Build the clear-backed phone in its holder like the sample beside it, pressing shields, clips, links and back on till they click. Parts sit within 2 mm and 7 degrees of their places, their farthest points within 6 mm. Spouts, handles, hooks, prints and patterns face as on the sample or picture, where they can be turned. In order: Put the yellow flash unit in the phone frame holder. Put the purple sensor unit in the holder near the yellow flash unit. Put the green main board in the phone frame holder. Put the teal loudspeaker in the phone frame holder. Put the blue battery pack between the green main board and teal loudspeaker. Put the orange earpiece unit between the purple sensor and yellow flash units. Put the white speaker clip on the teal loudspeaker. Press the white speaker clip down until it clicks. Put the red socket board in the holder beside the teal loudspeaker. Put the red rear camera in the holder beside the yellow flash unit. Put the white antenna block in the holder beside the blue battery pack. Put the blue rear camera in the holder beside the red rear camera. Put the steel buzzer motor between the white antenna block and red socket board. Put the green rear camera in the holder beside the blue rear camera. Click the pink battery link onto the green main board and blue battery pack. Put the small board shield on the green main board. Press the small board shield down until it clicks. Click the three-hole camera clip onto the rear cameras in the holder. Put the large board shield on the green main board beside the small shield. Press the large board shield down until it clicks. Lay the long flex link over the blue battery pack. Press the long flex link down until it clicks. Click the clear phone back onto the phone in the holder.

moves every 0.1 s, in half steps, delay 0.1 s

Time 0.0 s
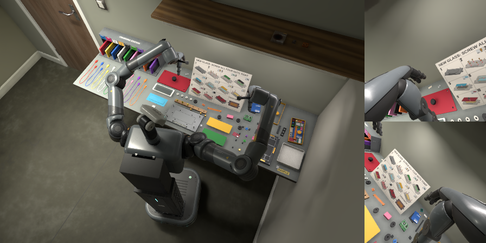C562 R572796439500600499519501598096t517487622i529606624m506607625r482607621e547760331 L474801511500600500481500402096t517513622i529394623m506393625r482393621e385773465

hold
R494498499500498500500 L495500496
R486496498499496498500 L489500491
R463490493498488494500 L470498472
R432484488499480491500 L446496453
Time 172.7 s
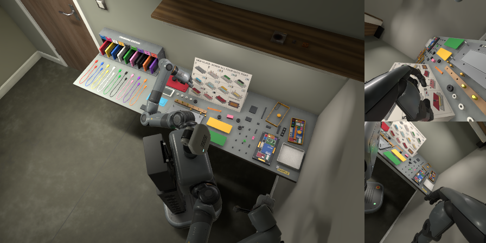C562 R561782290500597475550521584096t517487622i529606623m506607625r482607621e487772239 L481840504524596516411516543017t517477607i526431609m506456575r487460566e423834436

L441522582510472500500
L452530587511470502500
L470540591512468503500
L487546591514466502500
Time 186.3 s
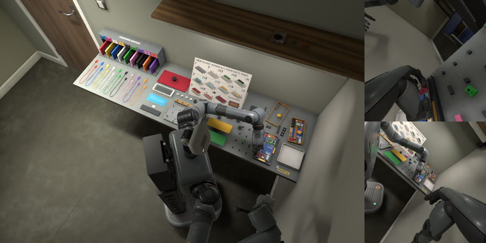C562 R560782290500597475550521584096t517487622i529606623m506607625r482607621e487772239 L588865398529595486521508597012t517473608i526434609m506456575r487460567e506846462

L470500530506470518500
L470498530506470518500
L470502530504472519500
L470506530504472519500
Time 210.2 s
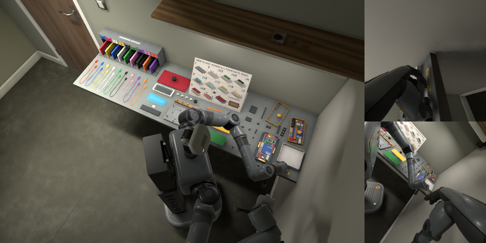C562 R561782290500597475550521584096t517487622i529606623m506607625r482607621e487772239 L616875367512585552401509507011t517473608i526434609m506456575r487460567e547833426

Li500506500
L500500500i500506500
Li500506500
Lt500499500i500506500
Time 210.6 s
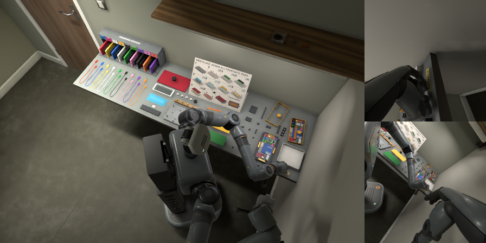C562 R561782290500597475550521584096t517487622i529606623m506607625r482607621e487772239 L616875367512585552401509507003t517468608i525442610m506456575r487460567e547833426

Lt500500499i500502498
Lt501497498i500503497m500500497r500500497
hold
Lt501494498i500505498m500500497r500500497
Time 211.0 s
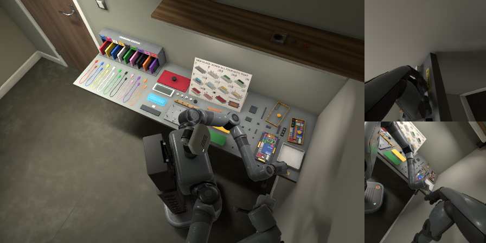C562 R561782290500597475550521584096t517487622i529606623m506607625r482607621e487772239 L616875367512585552401509507003t517469608i525444609m506456573r487460565e547833426

Lm500500497r500500497
Lm500500497r500500497
Lt500495498m500500497r500500497
Lt501493497i500507496m500500497r500500497
Lt501492497i499508496m500500497
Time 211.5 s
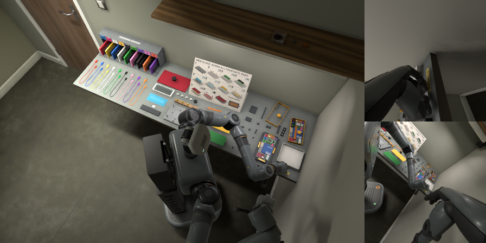C562 R560782290500597475550521584096t517487622i529606623m506607625r482607621e487772239 L616875367512585552401509507002t517469608i525444610m506456569r487460561e547833426

Lm500500497r500499498
Lm500500497r500499498
Lt501491496m500499498
hold
Lm500499499r500499499
hold
hold
L501502502
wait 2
L498486501
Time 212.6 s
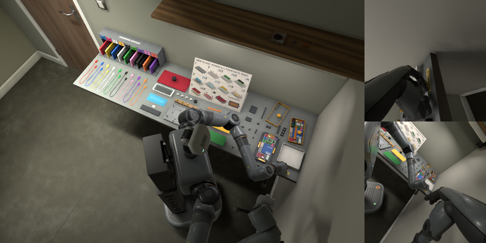C562 R560782290500597475550521584096t517487622i529606623m506607625r482607621e487772239 L616875367512585552401509507003t517469608i525444610m506455563r486458557e547833426

L500468503
L499444513500502500500
L498432528500506500500
L499450557500512500500
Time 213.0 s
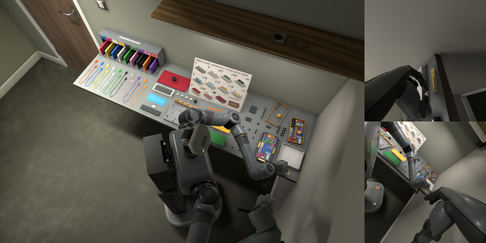C562 R561782290500597475550521584096t517487622i529606623m506607625r482607621e487772239 L616868368512585552401509508003t517469608i525444610m506455563r486458557e548832428

L501476586500516500500e473484592
L501494603500518500500e459482607
L501498610500520500500e445480609
L499504604501520502500e439480596
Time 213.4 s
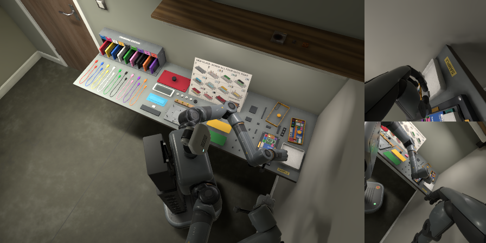C562 R561782290500597476550521584096t517487622i529606623m506607625r482607621e487772239 L617861385518585550402509519003t517469608i525444610m506455563r486458557e542828446

L499506594501518502500e440478581
L501516569500512500500e453486554
L501528542500506500500
L500528517
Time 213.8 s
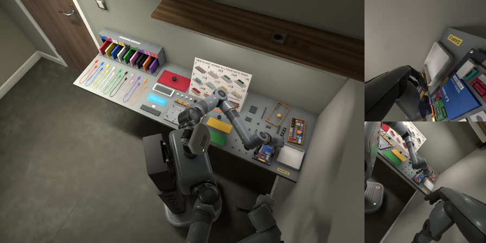C562 R560782290500597475550521584096t517487622i529606623m506607625r482607621e487772239 L617863404524585548405509531003t517469608i525444610m506455563r486458557e530824463

L501520504
L500510500500500500500
hold
hold
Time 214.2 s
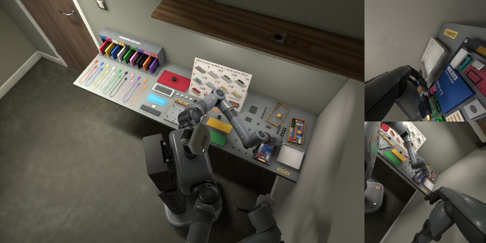C562 R561782290500597475550521584096t517487622i529606623m506607625r482607621e487772239 L617867406524585547406509532003t517469608i525444610m506455563r486458557e528825464

L500500500
hold
L502500499500496500500
L502502499499490498500
L502502499500488497500
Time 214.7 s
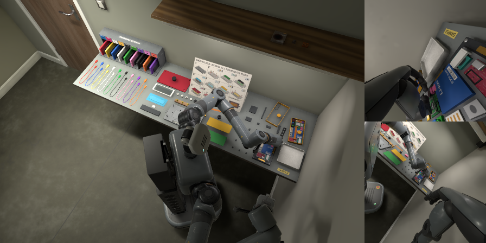C562 R560782290500597475550521584096t517487622i529606623m506607625r482607621e487772239 L617868407524585548405509531003t517469608i525444610m506455563r486458557e528825464

L500502500500490497500
L500502500499494498500
L500504500
L500504500
